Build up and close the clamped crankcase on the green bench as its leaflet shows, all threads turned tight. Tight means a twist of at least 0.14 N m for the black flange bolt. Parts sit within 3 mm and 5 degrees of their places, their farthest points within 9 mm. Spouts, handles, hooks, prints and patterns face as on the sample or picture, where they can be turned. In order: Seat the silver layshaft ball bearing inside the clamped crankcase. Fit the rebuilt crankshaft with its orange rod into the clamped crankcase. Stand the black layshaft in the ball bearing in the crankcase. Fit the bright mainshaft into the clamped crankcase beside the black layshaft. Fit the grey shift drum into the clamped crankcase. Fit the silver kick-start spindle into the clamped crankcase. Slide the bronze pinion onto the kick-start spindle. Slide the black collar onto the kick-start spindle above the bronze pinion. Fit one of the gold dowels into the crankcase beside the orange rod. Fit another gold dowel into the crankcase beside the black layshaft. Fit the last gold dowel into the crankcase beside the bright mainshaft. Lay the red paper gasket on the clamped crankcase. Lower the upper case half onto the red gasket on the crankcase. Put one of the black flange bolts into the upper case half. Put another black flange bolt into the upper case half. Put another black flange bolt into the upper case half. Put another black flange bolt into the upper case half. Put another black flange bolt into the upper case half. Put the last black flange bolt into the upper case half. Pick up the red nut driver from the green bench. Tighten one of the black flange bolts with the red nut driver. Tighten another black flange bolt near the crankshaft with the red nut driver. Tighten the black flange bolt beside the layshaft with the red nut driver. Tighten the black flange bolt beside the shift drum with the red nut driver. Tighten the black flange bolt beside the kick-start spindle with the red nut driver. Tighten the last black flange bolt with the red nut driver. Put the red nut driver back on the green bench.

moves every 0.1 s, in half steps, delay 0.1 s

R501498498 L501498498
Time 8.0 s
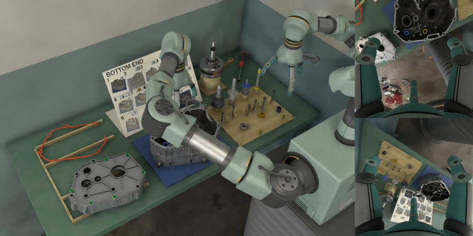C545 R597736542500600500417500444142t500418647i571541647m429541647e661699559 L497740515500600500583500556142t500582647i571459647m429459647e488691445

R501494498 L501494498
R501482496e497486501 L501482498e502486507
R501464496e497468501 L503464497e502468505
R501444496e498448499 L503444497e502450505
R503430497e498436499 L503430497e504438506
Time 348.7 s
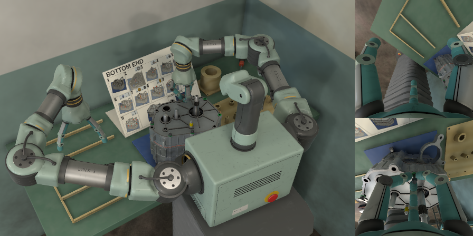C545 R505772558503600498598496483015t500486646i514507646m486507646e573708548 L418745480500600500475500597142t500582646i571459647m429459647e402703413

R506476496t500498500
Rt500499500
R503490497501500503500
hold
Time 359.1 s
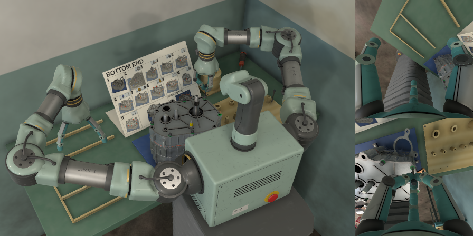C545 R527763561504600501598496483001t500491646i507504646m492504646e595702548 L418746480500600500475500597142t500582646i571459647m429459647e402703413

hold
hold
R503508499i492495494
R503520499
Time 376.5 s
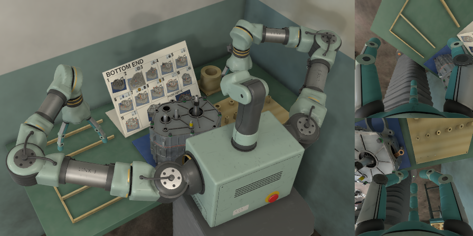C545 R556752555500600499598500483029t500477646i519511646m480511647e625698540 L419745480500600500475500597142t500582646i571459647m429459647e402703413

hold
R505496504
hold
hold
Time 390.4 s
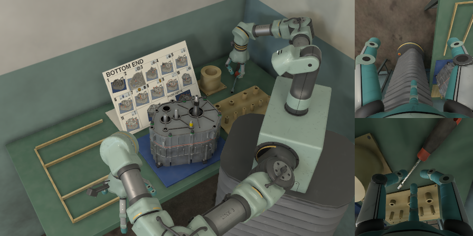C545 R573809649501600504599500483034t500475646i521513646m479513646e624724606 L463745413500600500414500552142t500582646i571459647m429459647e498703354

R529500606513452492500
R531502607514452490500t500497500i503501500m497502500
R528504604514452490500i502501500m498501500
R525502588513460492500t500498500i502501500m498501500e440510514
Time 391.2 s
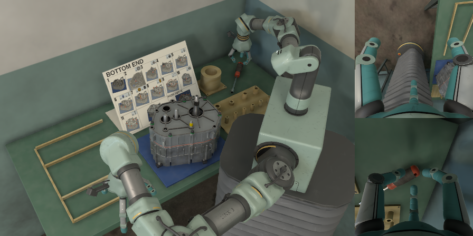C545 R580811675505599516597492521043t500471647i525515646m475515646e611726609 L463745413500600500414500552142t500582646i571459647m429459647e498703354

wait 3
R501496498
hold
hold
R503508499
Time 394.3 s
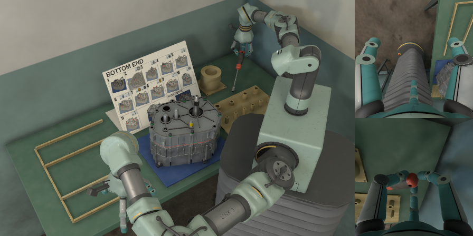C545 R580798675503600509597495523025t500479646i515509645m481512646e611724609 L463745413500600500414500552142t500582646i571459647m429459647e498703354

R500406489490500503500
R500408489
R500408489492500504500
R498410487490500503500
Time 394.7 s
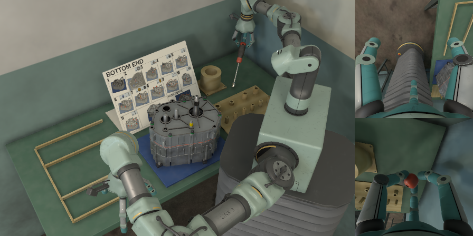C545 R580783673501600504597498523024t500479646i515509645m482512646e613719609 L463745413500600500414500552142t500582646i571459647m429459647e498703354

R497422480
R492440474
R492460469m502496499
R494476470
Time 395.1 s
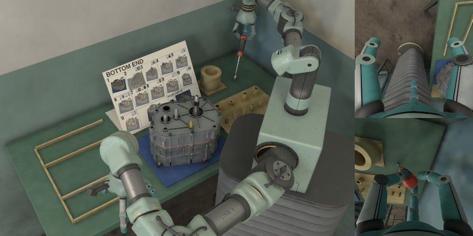C545 R579773670500600501597500523024t500479646i515509645m482512646e614717608 L463745413500600500414500552142t500582646i571459647m429459647e498703354

R496486475
R498492482
hold
hold
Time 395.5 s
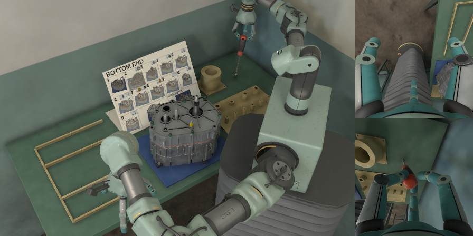C545 R578772667500600501597500523024t500479646i515509645m481511646e617717608 L463745413500600500414500552142t500582646i571459647m429459647e498703354

hold
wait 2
R501498498t500502499m501498499
Rt500499500m501500500
Rt500498500i501501500m499501500
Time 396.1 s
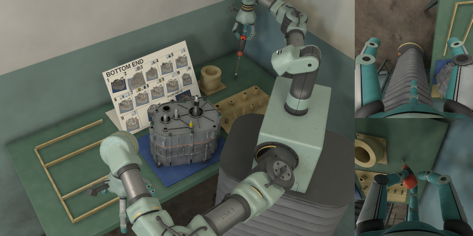C545 R578772667500600500597500523025t500479646i515509645m481512646e617717608 L463745413500600500414500552142t500582646i571459647m429459647e498703354

Rt500497500i503502500m497501500
Rm497501500
hold
Rt500499500i503501501m499500500
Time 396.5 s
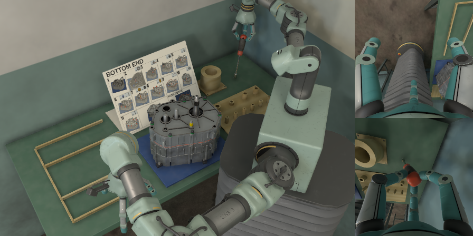C545 R578772667500600500597500523031t500476646i518511645m479513646e616717608 L463745413500600500414500552142t500582646i571459647m429459647e498703354

hold
hold
R501500496
hold
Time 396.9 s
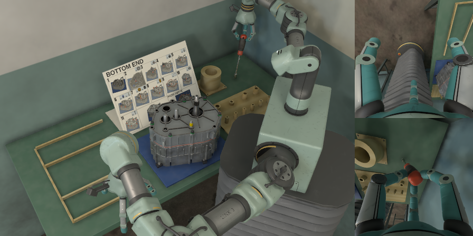C545 R578772667500600500597500523033t500475646i520511646m478513646e616717608 L463745413500600500414500552142t500582646i571459647m429459647e498703354

hold
hold
R501498496
hold
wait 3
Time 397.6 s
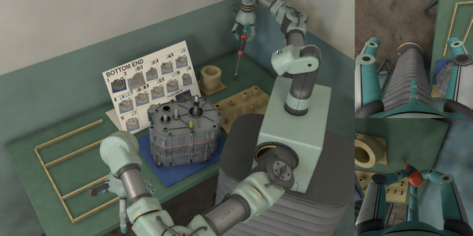C545 R578772667500600500597500523032t500476646i520511646m479513646e617718608 L463745413500600500414500552142t500582646i571459647m429459647e498703354

Rt500502499i499499500m502499499
Rt500503499i497498499m504498499
R500496494t500501500i499500500m501499500
R495496483t500502499i498499499m502498499
R491496473t500499501i502501501m499500501
R487496465
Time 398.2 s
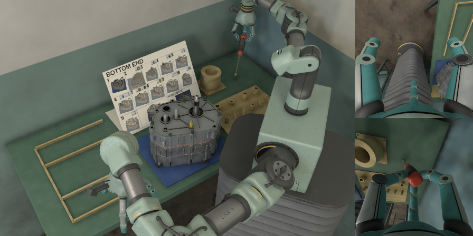C545 R577772666500600500597500523028t500478646i518511645m481511645e617718608 L463745413500600500414500552142t500582646i571459647m429459647e498703354

R485496460
R483496458
R483496458
R483496458
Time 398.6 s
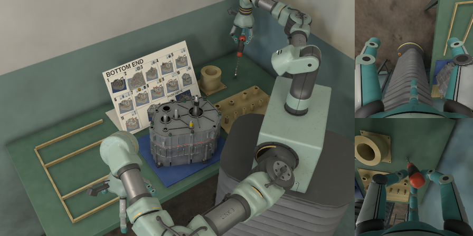C545 R575772661500600501597500523031t500476647i520512646m479512647e621719607 L463745413500600500414500552142t500582646i571459647m429459647e498703354

R483496460
R486498463
R489498471
hold
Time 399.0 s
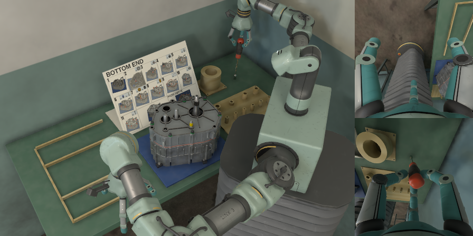C545 R572772655500600501597500523031t500476647i520511646m479512647e623720607 L463745413500600500414500552142t500582646i571459647m429459647e498703354

R498500489i501501501
hold
hold
hold
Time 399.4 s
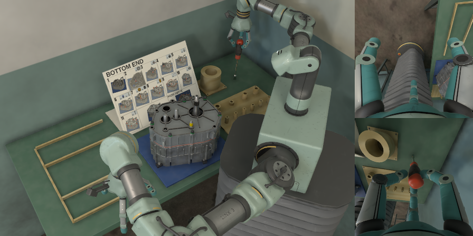C545 R571772653500600501597500523031t500476647i520511646m479512647e624720606 L463745413500600500414500552142t500582646i571459647m429459647e498703354

Ri502501502
hold
Ri501501501
Ri499500500
Ri499499499
hold
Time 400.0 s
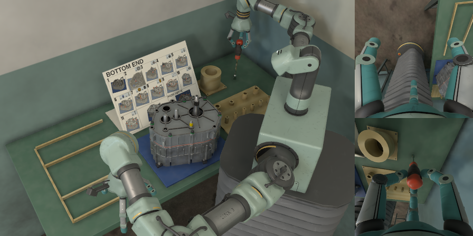C545 R571772653500600500597500523032t500476647i521512647m479512647e624720606 L463745413500600500414500552142t500582646i571459647m429459647e498703354

hold
Rt500499500i500501500m500501500
hold
R501500498
R501504498
R501510498
R503512497
R503512497i501500500
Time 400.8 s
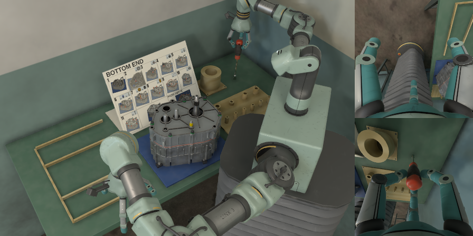C545 R571773653500600500597500523033t500475647i521513647m479512647e624720606 L463745413500600500414500552142t500582646i571459647m429459647e498703354

R503512497
R501512498
R501514498
R501514498
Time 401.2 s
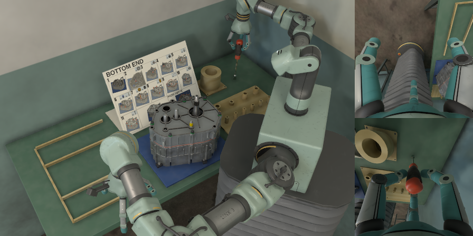C545 R571776653500600500597500523033t500475647i521513647m479512647e624721606 L463745413500600500414500552142t500582646i571459647m429459647e498703354

R501510498
hold
R501500496
hold
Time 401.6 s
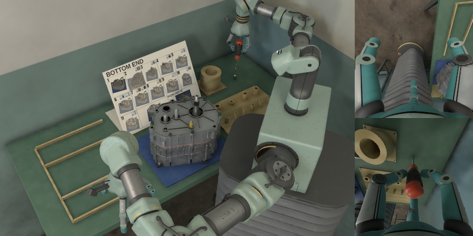C545 R571778653500600500597500523033t500475647i522513647m479512647e624721606 L463745413500600500414500552142t500582646i571459647m429459647e498703354

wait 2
Rt500504500i496498500m503498500
Rt500503499i496497499m504498499
Rt500507497i491494496m509494496
Rt500508497i490494495m510494495
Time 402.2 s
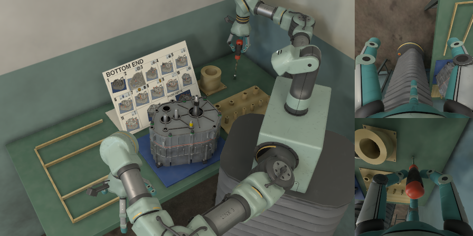C545 R571778653500600500597500523030t500477647i520511647m481512647e625721606 L463745413500600500414500552142t500582646i571459647m429459647e498703354

hold
hold
R501486498
R501472498
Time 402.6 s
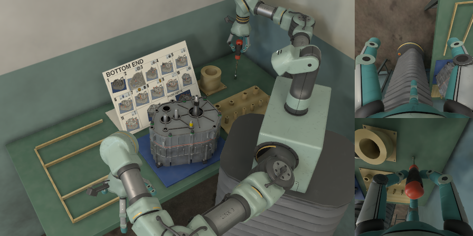C545 R571778653500600500597500523028t500478646i519511646m481511646e625721606 L463745413500600500414500552142t500582646i571459647m429459647e498703354

R498454495499498502500
R495438485500494500500
R483420466500482500500
R470406442500470500500t500508497i490494496m510494496
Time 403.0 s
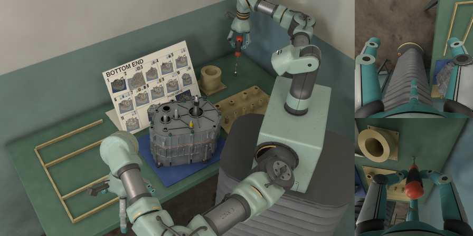C545 R571772652500600500597500524028t500478646i519511646m481511646e624721606 L463745413500600500414500552142t500582646i571459647m429459647e498703354

R455402420500456500500t500509496i489494495m511493495
R446404404500448500500t500510496i487493494m512492494
R439412393500442500500
R438418388500438500500
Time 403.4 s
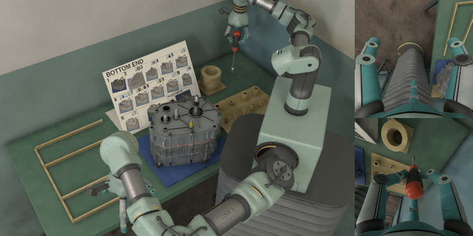C545 R563756638500600500587500549027t500478646i518511646m481511646e623718607 L463745413500600500414500552142t500582646i571459647m429459647e498703354

R438422384500438500500m513493494e464464504
R440422384500436500500e460454505
R443422381500438500500
R446422380500436500500
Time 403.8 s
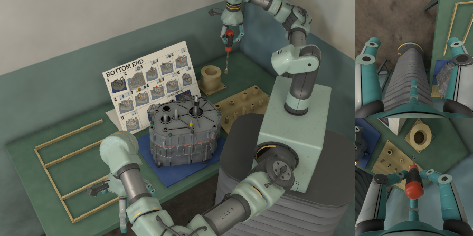C545 R553745621499600501565500576027t500478646i518511646m481511646e617712608 L463745413500600500414500552142t500582646i571459647m429459647e498703354

R448424379500438500500
R451426378500436500500
R451428376500438500500
R452430374500436500500
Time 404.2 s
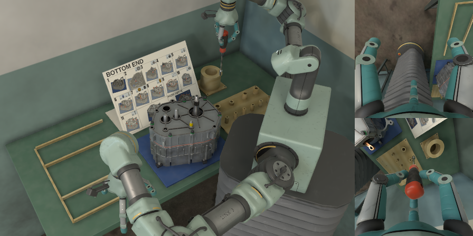C545 R545735604499600501540499592027t500478646i518511646m481511646e611706608 L463745413500600500414500552142t500582646i571459647m429459647e498703354

R450434373500436500500
R449440371500436500500
R448452368500436500500i489492494
R446466368500436500500
